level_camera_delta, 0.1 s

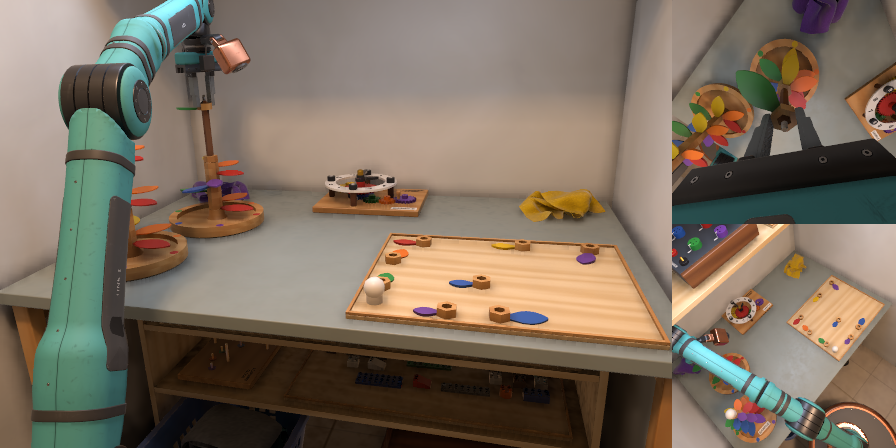R -342 127 1426, -1 100 1, 70 0 71, 32. Base. Camera 456, -1 31 95, 100 4 0

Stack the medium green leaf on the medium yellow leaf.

R501525499516500516498 B500500500
